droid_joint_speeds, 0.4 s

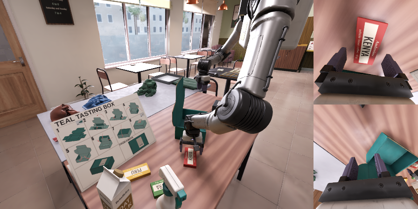R joints 24 46 -73 127 36 -88 31, 267 -174 243, 0 0 -100, -69 72 0, 45. L joints 8 44 -67 94 26 -60 -22, 243 271 47, -1 5 -100, 98 18 0, 92. Torso joints 722. Base. Camera 165 884 613, 36 -82 -44, -92 -39 -3

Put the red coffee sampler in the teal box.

[0.00, 0.00, 0.00, 0.00, 0.00, 0.00, 0.00, 0.53, 0.00, -0.12, -0.02, -0.27, -0.02, 0.14, -0.06, 0.17, 0.000, 0.000, 0.000, 0.000]
